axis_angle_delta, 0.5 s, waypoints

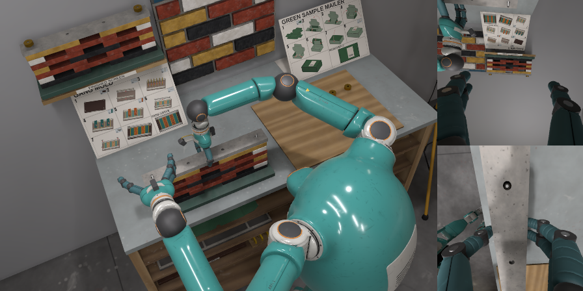R 504 72 195, 1 0 -100, 90 -44 1, 51, tips 0 -34 145, 12 33 147, -12 33 147. L 433 348 460, 88 -41 -24, 42 91 0, 126, tips 0 75 145, 12 -74 147, -12 -74 147. Base. Camera -280 718 1421, 48 -44 -76, -75 -65 -10

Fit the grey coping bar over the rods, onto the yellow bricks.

right position: -0.6 -3.2 4.0; rotation: -0.02 0.00 1.00 4.9; gripper: 6.3; thumb: 0.0 -0.6 0.0; index: 0.0 0.6 0.0; middle: 0.0 0.6 0.0
left position: 0.0 0.0 0.0
base: 0.0 0.0 0.0
